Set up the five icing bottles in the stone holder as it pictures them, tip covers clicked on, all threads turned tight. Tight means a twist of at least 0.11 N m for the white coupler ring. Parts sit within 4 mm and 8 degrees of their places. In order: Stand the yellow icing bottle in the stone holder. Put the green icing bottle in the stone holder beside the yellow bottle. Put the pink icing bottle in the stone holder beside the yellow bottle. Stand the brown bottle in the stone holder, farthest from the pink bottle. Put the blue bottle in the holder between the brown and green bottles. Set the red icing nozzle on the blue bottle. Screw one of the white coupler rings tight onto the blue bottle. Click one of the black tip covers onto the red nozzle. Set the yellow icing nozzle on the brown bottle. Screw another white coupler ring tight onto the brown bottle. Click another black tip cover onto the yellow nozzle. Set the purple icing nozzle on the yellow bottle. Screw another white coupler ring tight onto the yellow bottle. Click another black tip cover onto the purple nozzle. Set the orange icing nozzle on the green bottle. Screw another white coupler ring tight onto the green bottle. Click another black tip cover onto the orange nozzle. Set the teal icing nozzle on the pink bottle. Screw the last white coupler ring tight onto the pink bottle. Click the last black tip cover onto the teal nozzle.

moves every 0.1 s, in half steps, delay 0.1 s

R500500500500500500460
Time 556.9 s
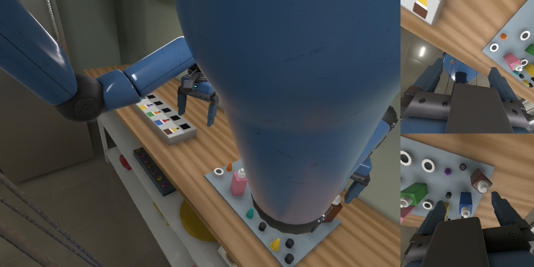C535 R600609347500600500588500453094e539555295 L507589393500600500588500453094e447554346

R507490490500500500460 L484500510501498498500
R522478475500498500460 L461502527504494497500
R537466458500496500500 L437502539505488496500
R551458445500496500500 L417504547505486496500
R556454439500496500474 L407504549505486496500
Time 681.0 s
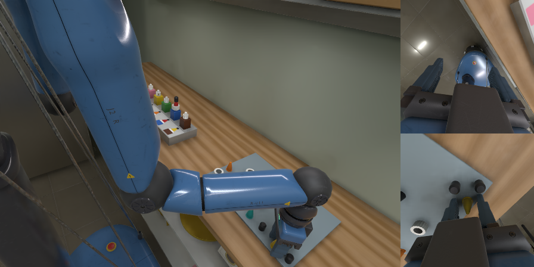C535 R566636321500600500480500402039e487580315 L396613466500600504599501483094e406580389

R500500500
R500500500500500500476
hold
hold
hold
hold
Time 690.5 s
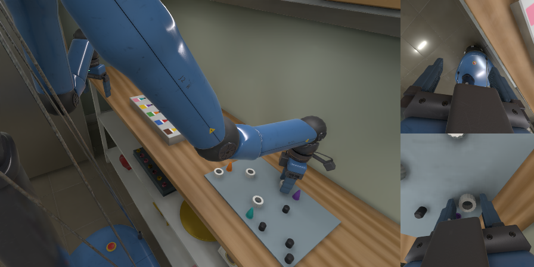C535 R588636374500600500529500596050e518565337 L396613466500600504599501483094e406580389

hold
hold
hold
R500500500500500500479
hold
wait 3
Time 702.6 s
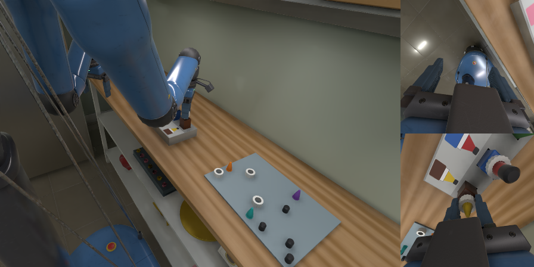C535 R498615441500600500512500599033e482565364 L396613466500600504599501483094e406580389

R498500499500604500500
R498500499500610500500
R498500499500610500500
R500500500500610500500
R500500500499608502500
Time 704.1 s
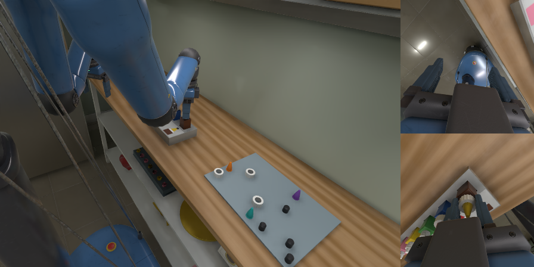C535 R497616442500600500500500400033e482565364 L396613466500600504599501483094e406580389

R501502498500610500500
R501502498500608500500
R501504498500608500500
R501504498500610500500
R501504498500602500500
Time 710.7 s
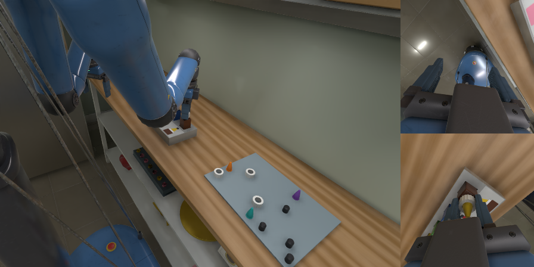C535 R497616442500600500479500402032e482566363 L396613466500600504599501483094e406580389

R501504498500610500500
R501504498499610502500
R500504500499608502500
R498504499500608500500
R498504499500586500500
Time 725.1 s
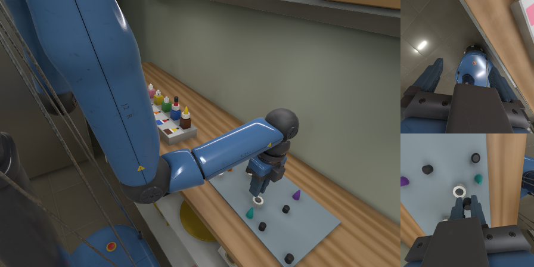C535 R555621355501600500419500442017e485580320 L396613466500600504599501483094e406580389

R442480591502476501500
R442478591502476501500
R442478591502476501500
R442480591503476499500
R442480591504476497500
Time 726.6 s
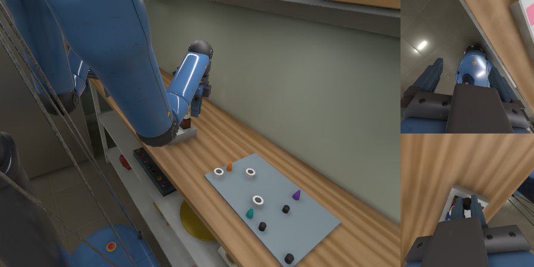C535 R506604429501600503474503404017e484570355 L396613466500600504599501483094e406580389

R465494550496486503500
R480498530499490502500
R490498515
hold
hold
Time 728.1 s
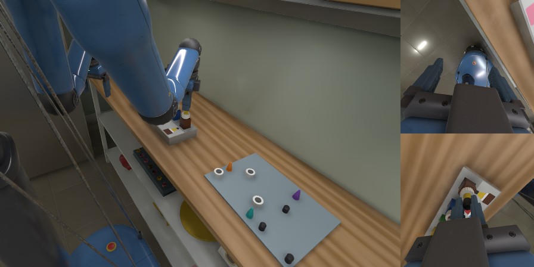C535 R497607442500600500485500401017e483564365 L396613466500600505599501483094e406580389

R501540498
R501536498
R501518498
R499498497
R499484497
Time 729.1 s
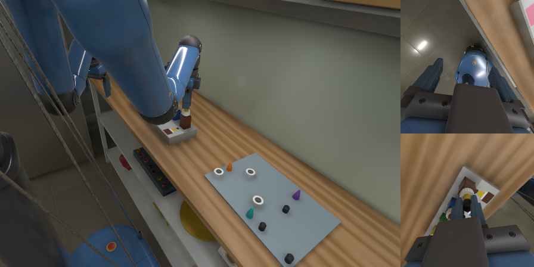C535 R497605441500600500485500401017e483564365 L396613466500600504599501483094e406580389

R500498500
R500500500
R500510500
R500518500
R501516498
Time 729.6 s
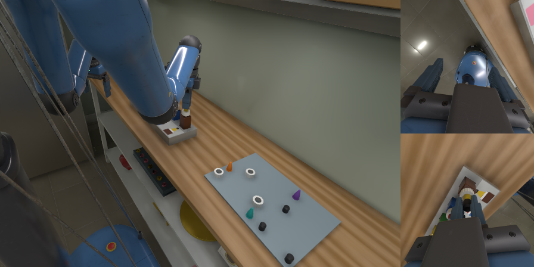C535 R497606442500600500485500401017e483564365 L396613467500600504599501483094e406580389

R501510498
R500504500
hold
hold
R498500499500500500522
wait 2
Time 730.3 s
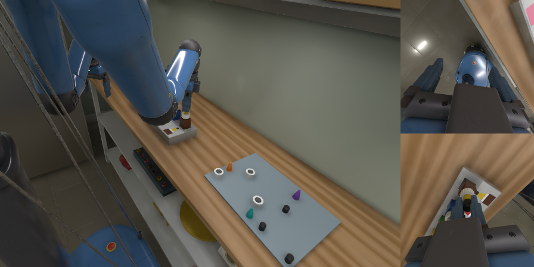C535 R497609442500600500485500401017e483565364 L396613466500600504599501483094e406580389

hold
hold
hold
R500494500
R503470499503500499500
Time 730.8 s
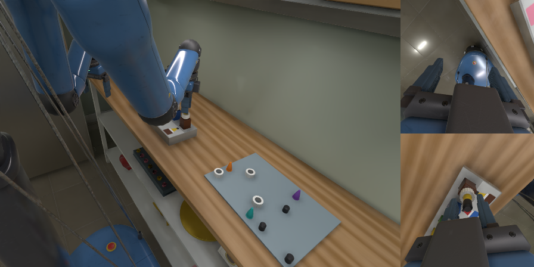C535 R497608441500600500485500401039e482565364 L396613466500600504599501483094e406580389

R506450497505498498500
R525454482505492498500
R548472464505484498500
R565494448505478498500
R575512437502476496500
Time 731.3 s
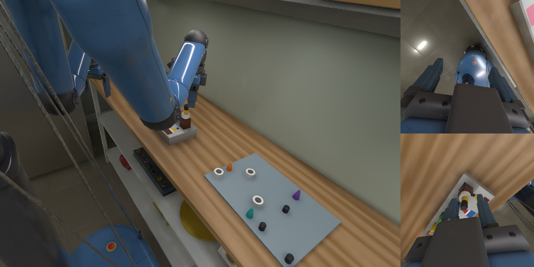C535 R505599436501600505494505400039e484566362 L396613467500600504599501483094e406580389

R580520436499476497500
R580522436496476498500
R579522435494474499500
R576524436494474499500
R578524437495476502500
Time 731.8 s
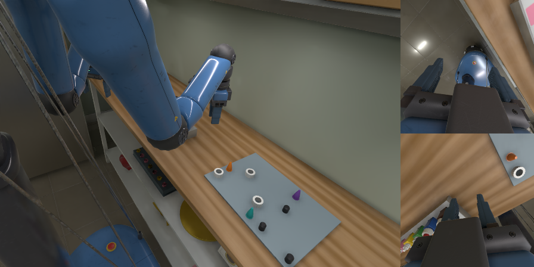C535 R527605418501600503518503402039e490571350 L396613466500600504599501483094e406580389

R579522435495476502500
R579522435496474500500
R578522437498474499500
R578522437498476499500
R578522437498476499500
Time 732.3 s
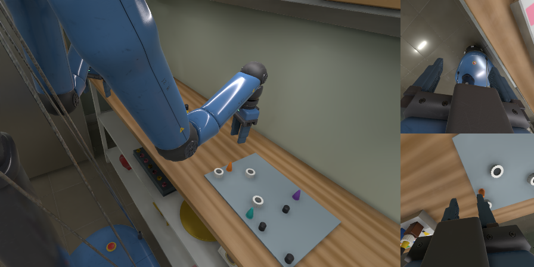C535 R549611400500600500540501409039e497572343 L396613466500600504599501483094e406580389

R578522437500474500500
R579522437501474498500
R579522437499476497500
R578522437498476499500
R578522437500474500500
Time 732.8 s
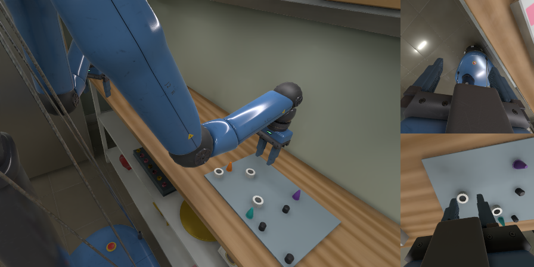C535 R571618383500600500561500421039e505571338 L396613466500600504599501483094e406580389

R578522437501474498500
R578522437501476498500
R573522441498476499500
R558522453498480499500
R540518467501486498500
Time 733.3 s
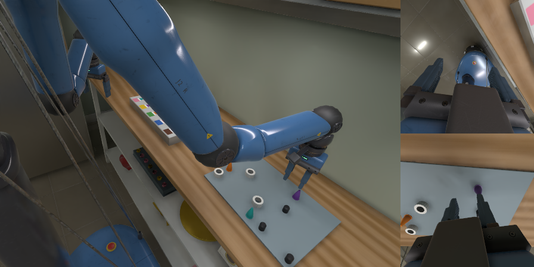C535 R592624366499600500578500437039e517566334 L396613466500600504599501483094e406580389

R520510483
hold
R497498501498500499500
hold
R499504502
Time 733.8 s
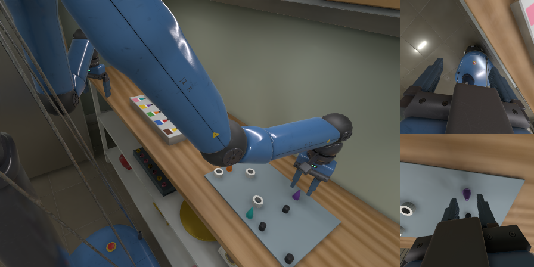C535 R595626363500600500581500441039e521564333 L396613466500600504599501483094e406580389

R500516500
R500528500
R499536502
R499536502
R500526500
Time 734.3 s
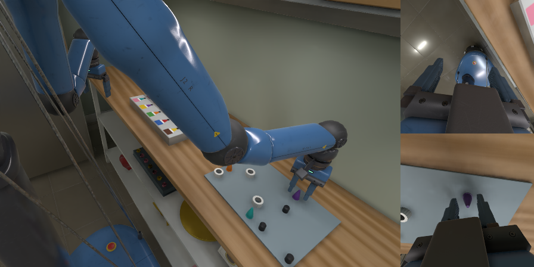C535 R595633363500600500581500441039e521564334 L397613466500600504599501483094e406580389

R500516500
R500508500
hold
hold
R500498500500500500476
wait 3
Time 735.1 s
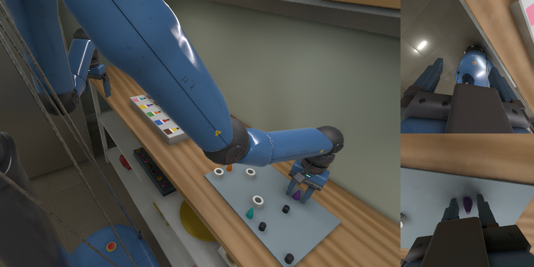C535 R595636363500600500581500441039e522564334 L396613466500600504599501483094e406580389

hold
hold
R495498502500498500500
R481486515500494500500
R464474531500488500495
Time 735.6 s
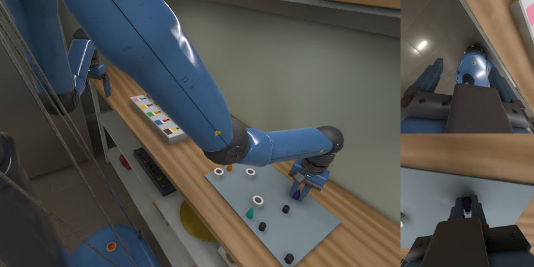C535 R595636363500600500581500441018e522564334 L396613466500600504599501483094e406580389

R446464544500484500500
R435456552500482500500
R431452555500480500500
R433454556499478502500
R433454556501478503500
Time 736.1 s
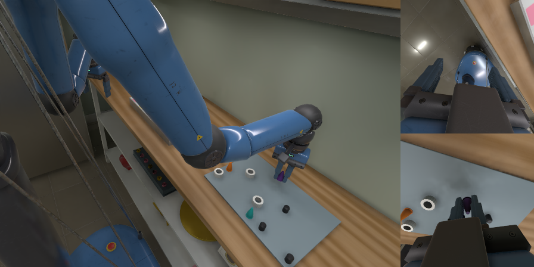C535 R580626375501600500589499454018e510570336 L396613466500600504599501483094e406580389

R433454556501480503500
R433454556500480500500
R435454556501480498500
R435454556505480496500
R435454556507478495500
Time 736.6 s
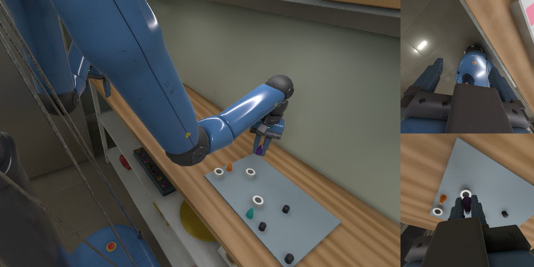C535 R562613391501600500596499473018e502572340 L397613466500600504599501483094e406580389

R437454557510478494500
R440456555510480494500
R450466544507486495500
R464476531504490497500
R483488516503494499500
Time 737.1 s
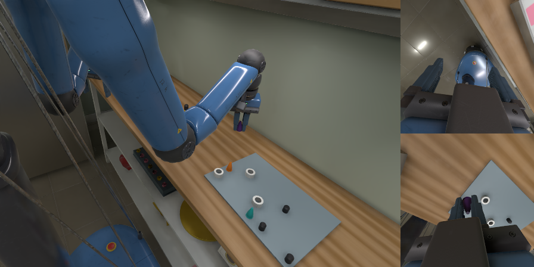C535 R545601405507599508599494490018e495573343 L396613466500600504599501483094e406580389

hold
hold
hold
hold
B500506500
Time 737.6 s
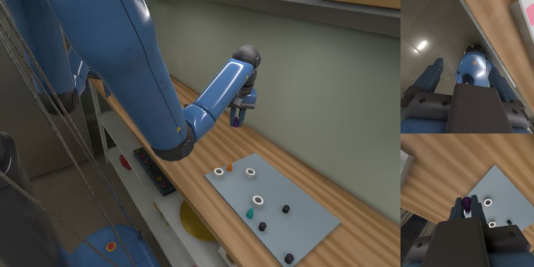C535 R543600407507599510600493493018e495573343 L397613466500600504599501483094e406580389

B500516500
B500528500
B501537500
B501544501
R495498506 B501548501
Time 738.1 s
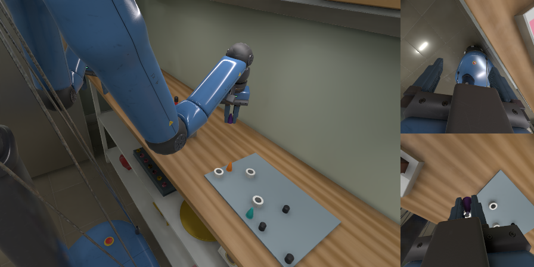C535 R537600415507599510600494493018e488573352 L390612474499600505599502483094e399580397

B500550501
B500549500
B501546500
B501541500
B501535501
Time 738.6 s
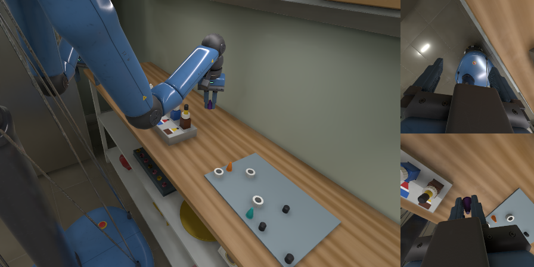C535 R519599437507599510600493493018e471573373 L372613496500600504599501483094e382580418

B500526500
B500516500
hold
hold
hold
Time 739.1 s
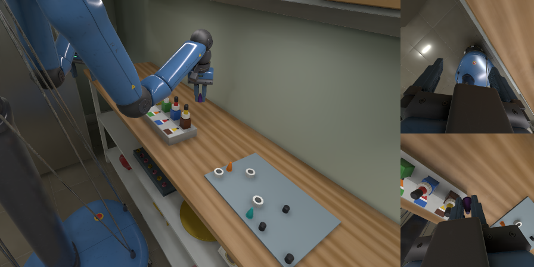C535 R511599448508599509600493493018e463573383 L364613507500600504599501483094e375580428

hold
hold
hold
hold
hold
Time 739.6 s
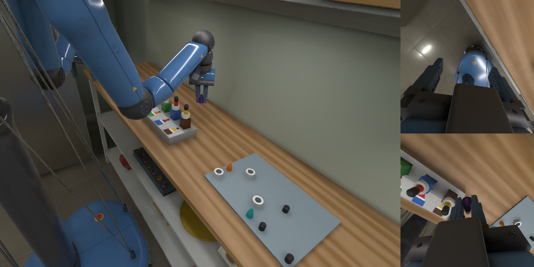C535 R512600447507599510600493493018e464573382 L365613505500600504599501483094e375580428

hold
hold
R477500519500492500500
R449500541499484502500
R430500558497480501500
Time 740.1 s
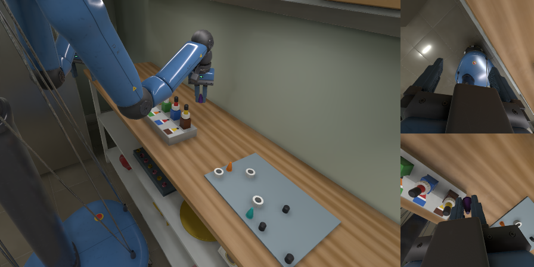C535 R510600448507599510600494496018e463573383 L365613505500600505599501483094e375580428

R419502566496476503500
R415504569494474503500
R415506569493474505500
R416510567491474504500
R417516565491474504500
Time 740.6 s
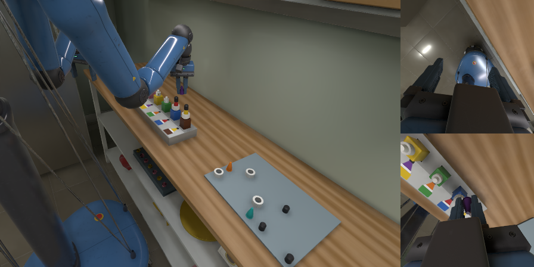C535 R488601466503600506598496518018e458570393 L365613506500600504599501483094e375580428

R417522565494476503500
R419524566496476503500
R430522558499478502500
R442518547500482500500
R461512532502488501500
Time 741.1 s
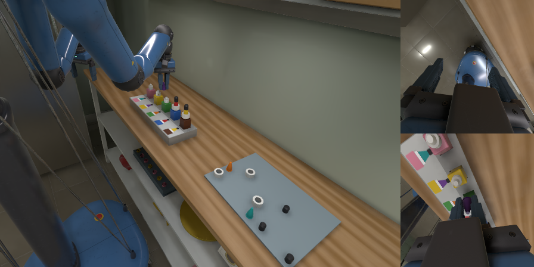C535 R466607484500600499591500541018e452563407 L365613506500600504599501483094e375580428

R479506519502492501500
hold
R499500502
hold
hold
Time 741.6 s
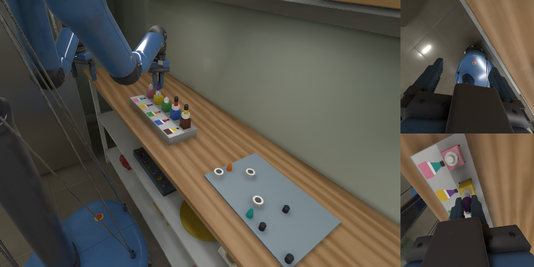C535 R460609489500600500588500547018e450560410 L365613506500600504599501483094e375580428

hold
hold
hold
R500498500
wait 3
R497508501
R499516502
R500518500
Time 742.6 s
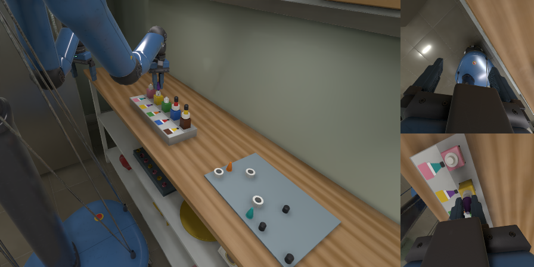C535 R460610489500600500588500547018e450560410 L365613506500600504599501483094e375580428

R500516500
R500514500
R500508500
R500504500
hold
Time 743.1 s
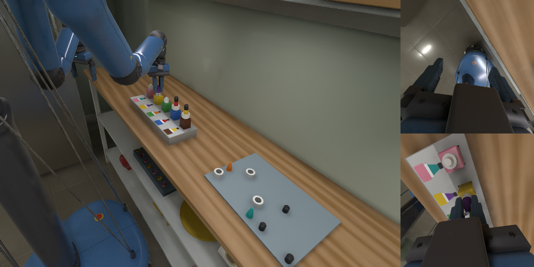C535 R460613489500600500588500547018e450560410 L365613506500600504599501483094e375580428

hold
R501502498500500500532
hold
hold
hold
hold
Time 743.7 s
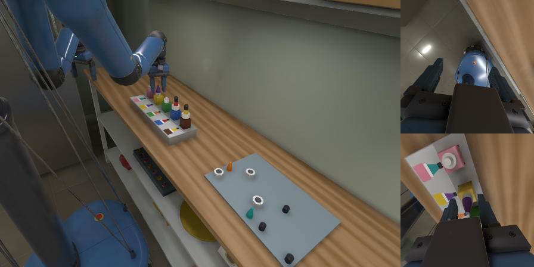C535 R460614489500600500588500547049e450561410 L365613506500600504599501483094e375580428

hold
R498482499
R498454499
R508440488501496498500
R525444465505490498500
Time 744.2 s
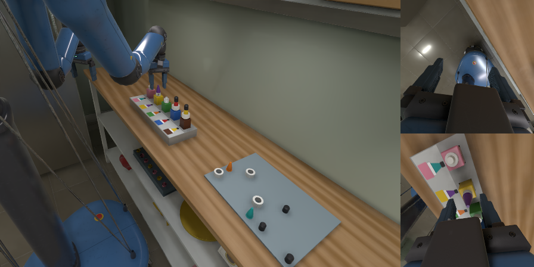C535 R460607489500600500588500547050e450560410 L365613506500600504599501483094e375580428

R540460440508484497500
R554478422509478496500
R561492412510474494500
R562498410510474494500
R562500410508474493500
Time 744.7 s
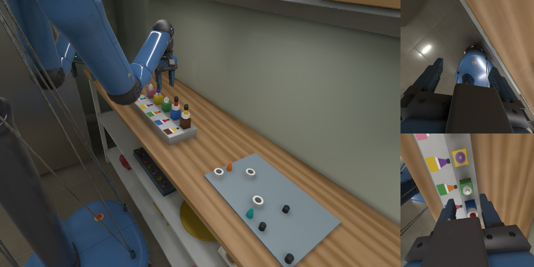C535 R473599470503599510578492563050e452570395 L365613506500600504599501483094e375580428

R562500410507474490500
R562500410506476489500
R563500409501476489500
R563502409499474488500
R563504409497474489500
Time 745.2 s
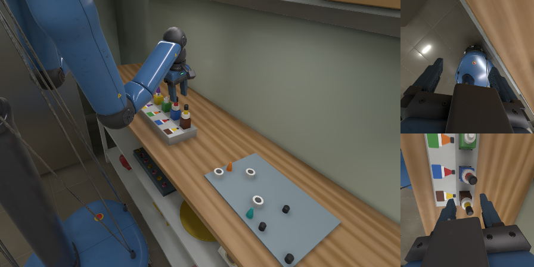C535 R491599445508598516559482579050e452577375 L365613506500600504599501483094e375580428

R561510408493476492500
R561518408490476493500
R560528410488476496500
R557536412485476499500
R555544411485474503500
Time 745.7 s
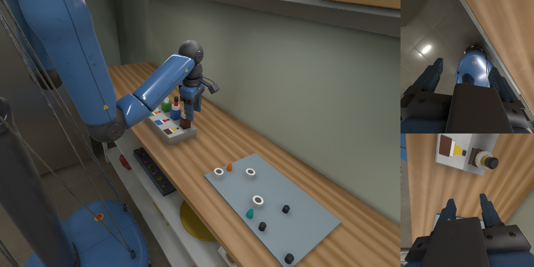C535 R507604420510599512538485591050e450580363 L365613506500600504599501483094e375580428

R554548413486474506500
R553546415487476507500
R553546415487476507500
R555546416490474506500
R555548416495474504500
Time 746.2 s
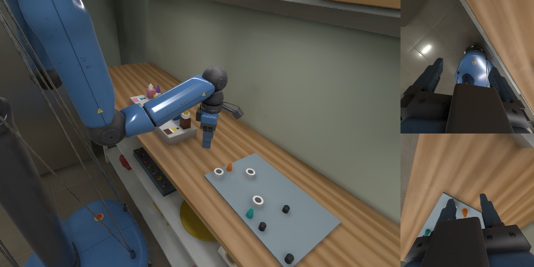C535 R522616397502600502515498599050e452580359 L365613506500600504599501483094e375580428

R547546425496478503500
R538540443497482501500
R525526465498488499500
R509512487
R501502498
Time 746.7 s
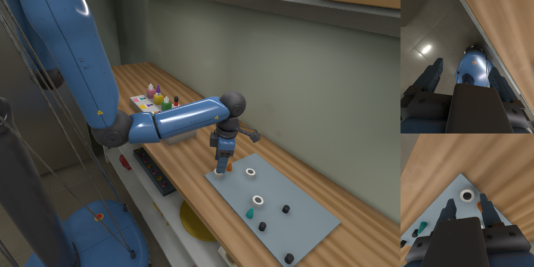C535 R532626381500600500498500600050e456579358 L365613505500600504599501483094e375580428

hold
hold
R500516500
R502532501
R502538501
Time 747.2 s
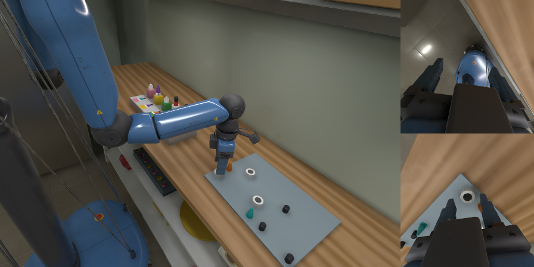C535 R532629381500600500498500600050e456579358 L365613506500600504599501483094e375580428

R500536500
R499528502
R500518500
R500508500
hold
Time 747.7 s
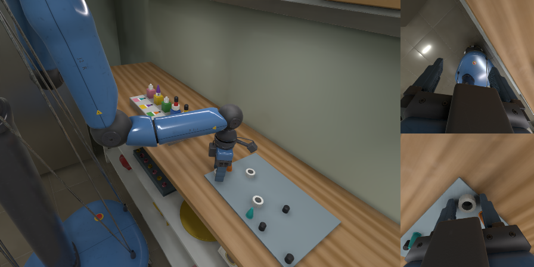C535 R532636382500600500498500600050e455579358 L365613506500600504599501483094e375580428

hold
hold
R500500500500500500479
hold
hold
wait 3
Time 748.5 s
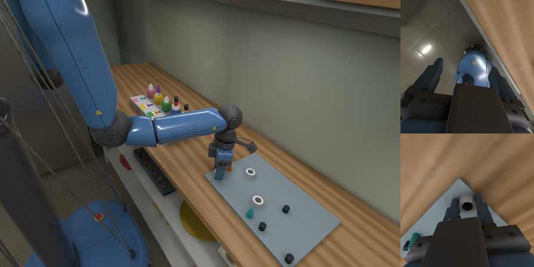C535 R532637382500600500498500600033e455579358 L365613506500600504599501483094e375580428

R495486506500496500500
R487460520500492500493
R474444538500486500504
R460440560502478501500
R451442574503474499500
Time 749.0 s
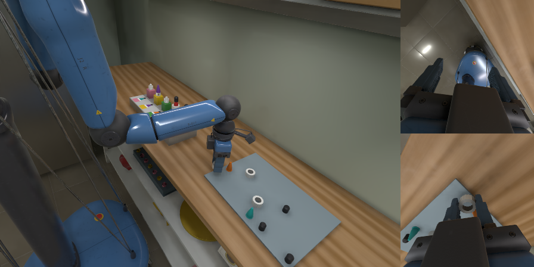C535 R529629386501600500492500600033e454580358 L365613506500600504599501483094e375580428

R447444581503472495500
R449448582505472494500
R449448582508472493500
R448448583509472491500
R448448583510474489500
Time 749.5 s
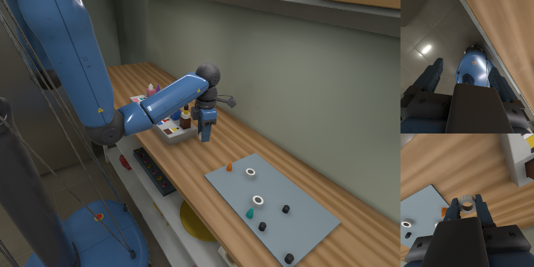C535 R515614408506600504466498594033e451580360 L365613506500600504599501483094e375580428

R449448586511474492500
R449448586511472492500
R445458589507472495500
R441478589505472498500
R440492590502472501500
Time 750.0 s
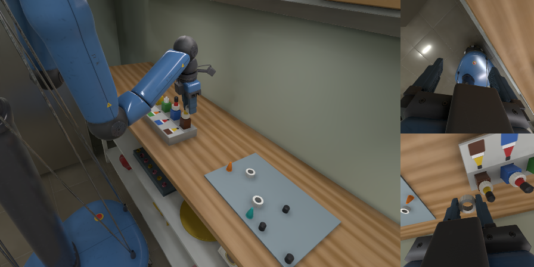C535 R500600431512598514443495582033e451579366 L365613506500600504599501483094e375580428

R439498592498472504500
R438500594495474504500
R437500591494474503500
R438502590492472503500
R438506590491472504500
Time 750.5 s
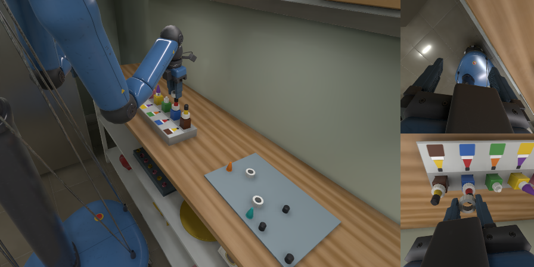C535 R483599456506599513424496565033e453576381 L365613506500600504599501483094e375580428

R438508590489472503500
R439508588487474503500
R444508582489476503500
R452508572492478503500
R464506553495482502500
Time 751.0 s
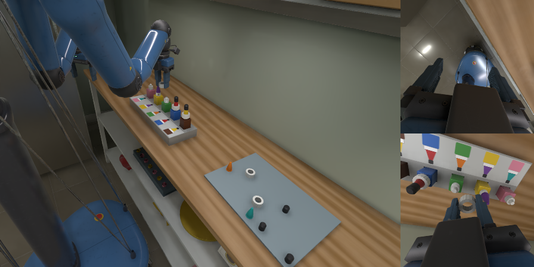C535 R466601480501600503410500543033e451565403 L365613506500600504599501483094e375580428

R479504532497490501500
R491502513500496500500
hold
R500498500
hold
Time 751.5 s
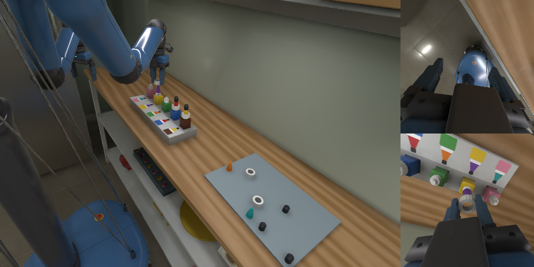C535 R460603489500600500406500535033e449560411 L365613506500600504599501483094e375580428

hold
R500516500
R503532499
R501540498
R500540500
